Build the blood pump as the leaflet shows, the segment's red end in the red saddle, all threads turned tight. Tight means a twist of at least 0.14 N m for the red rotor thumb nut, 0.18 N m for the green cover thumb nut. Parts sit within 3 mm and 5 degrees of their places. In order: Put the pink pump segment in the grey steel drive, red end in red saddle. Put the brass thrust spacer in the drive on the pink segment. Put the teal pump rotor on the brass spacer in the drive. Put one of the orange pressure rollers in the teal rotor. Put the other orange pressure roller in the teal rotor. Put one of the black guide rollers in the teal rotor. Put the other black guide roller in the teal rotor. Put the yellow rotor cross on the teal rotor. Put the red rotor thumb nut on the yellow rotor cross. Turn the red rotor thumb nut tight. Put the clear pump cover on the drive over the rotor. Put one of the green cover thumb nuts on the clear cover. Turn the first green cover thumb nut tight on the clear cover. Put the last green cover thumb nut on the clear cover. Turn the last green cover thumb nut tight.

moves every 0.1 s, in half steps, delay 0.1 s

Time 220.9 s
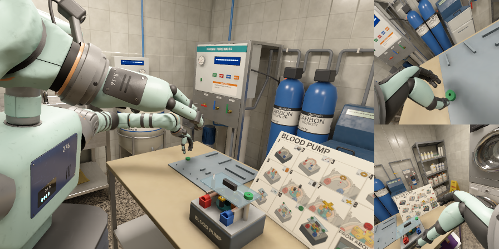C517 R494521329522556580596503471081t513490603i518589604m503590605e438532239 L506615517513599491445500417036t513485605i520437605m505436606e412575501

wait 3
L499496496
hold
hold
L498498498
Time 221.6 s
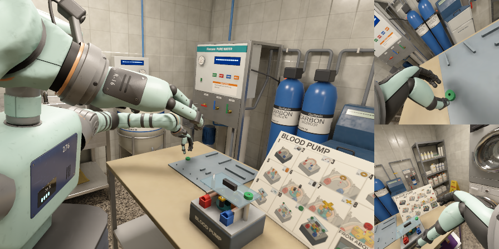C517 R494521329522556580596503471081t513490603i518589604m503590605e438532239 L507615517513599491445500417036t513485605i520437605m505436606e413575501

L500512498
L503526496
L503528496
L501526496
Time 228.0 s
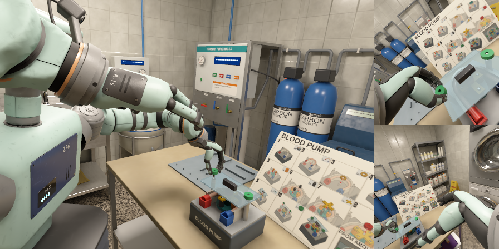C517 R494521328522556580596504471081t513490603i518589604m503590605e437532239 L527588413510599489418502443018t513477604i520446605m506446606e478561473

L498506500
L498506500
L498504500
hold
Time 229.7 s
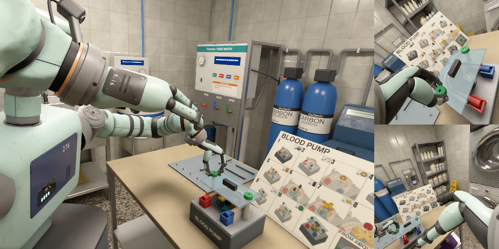C517 R494521328522556580596504471081t513490603i518589604m503590605e437531239 L527590413506599486402503481021t515479605i520445605m506445606e471574478

Lt499502500i499497500m500497500
Lt499505499i500494500m500493499
Li500496500
Lt499503500i500497500m500496500
Lt499501500
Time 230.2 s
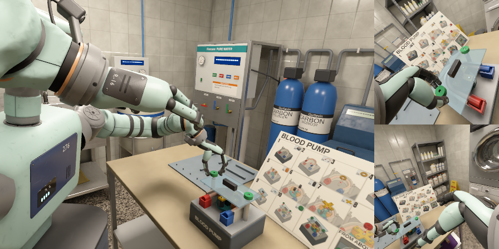C517 R494521328522556580596504471081t513490603i518589604m503590605e437532239 L527590413506599486402503481031t514483604i520440605m506438605e471574478

L499498504500498500500m499500500
L509496519502490502500
L521496534504482503500
L532496528507480505500e517492488
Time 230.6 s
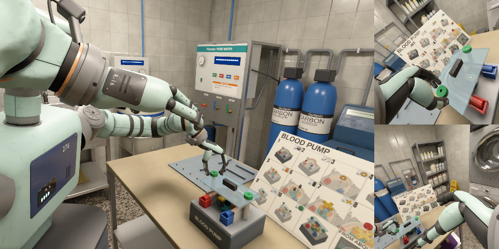C517 R494521328522556580596503471081t513490603i518589604m503590605e437532239 L529589416505599487403502476034t513485604i520439605m505438605e471572478

L540498513509478505500t500497500
L539498487506478503500t501494500
L523498463506478503500t503494500
L494498454506478503500t506496500
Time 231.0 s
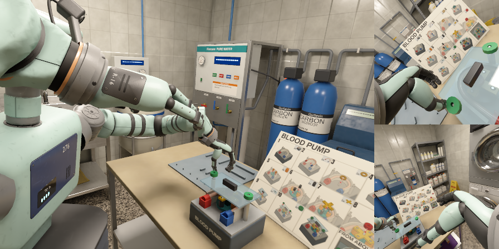C517 R494521329522556580596504471081t513490603i518589604m503590605e438532239 L537590417503600493408500461031t509482604i520439605m505438605e479569471

L466496460508478503500
L456494490508478503500t503502500
L458494520506480503500t500503500e496440513
L473498538503488504500t498503500e483452526
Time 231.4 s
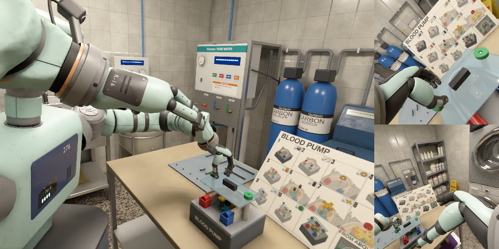C517 R494521328522556580596504471081t513490603i518589604m503590605e437532239 L531590412501600500416501446030t515481604i520439605m505438605e482557469

L492498545500496502500e478476531
L517498540t494498500
L538498527t496495499
L542498496t499492499
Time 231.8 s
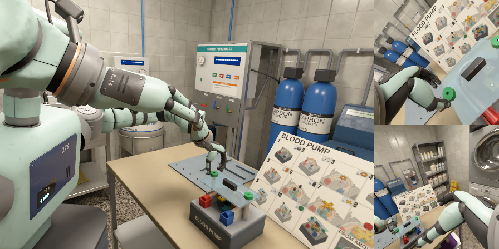C517 R493521328522556580596503471081t513490603i518589604m503590605e438532239 L531590420500600500418500443038t510489605i520439605m505438605e479555473

L534500465t502492500
L504498451t504496500
L474496453t505500501
L457496482t504503501
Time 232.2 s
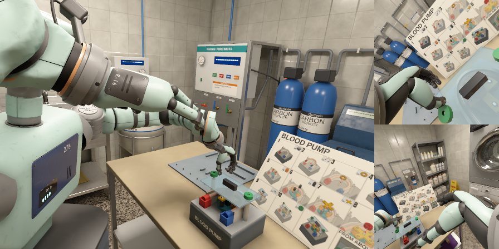C517 R494522328522556580596504471081t513490603i518589604m503590605e438532239 L536590413500600500418500443025t511476603i520439605m505438605e483554466

L455498514t502506501
L471498536t500505500
L490498546t495504500e478514529
L517498540t493500500
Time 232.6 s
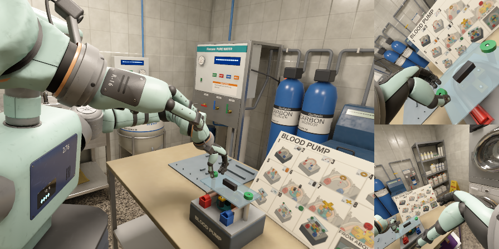C517 R493521328522556580596503471081t513490603i518589604m503590605e437532239 L528590416500600500418500443036t518487605i520439605m505438605e479553472

L538500527t494495500
L544500496t498492500
L536498467t502491500
L506498453t506494500
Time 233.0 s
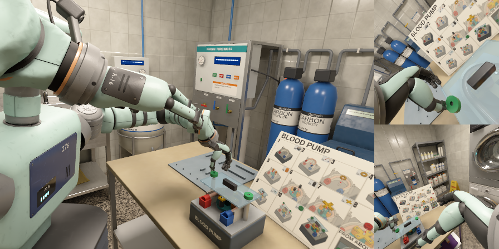C517 R494521329522556580596503471081t513490603i518589604m503590605e438532239 L535590419500600500418500443032t505483604i520439605m505438605e482556469

L476498455t508499500
L457498480t507504501
L453496512t503507501
L470496534t500507501
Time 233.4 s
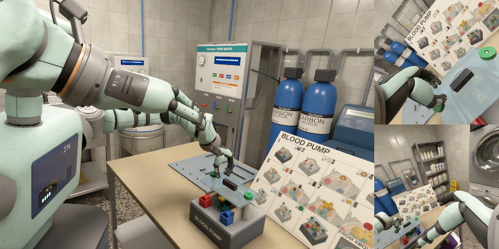C517 R494521328522556580596504471081t513490603i518589604m503590605e437531239 L531590412500600501418501443027t517478604i520439605m505438605e482552469

L492498545e480514529
L518498542t494501500
L538500527t494496499
L544498496t497491499
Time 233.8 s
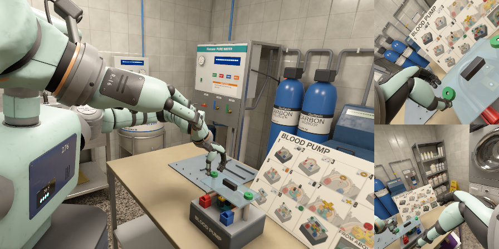C517 R493521328522556580596503471081t513490603i518589604m503590605e438532239 L531590420500600500418500443041t512492605i520439605m505438605e479555473

L536498467t502490499
L508498451t507492500
L476498453t508498501
L457498480t507504501
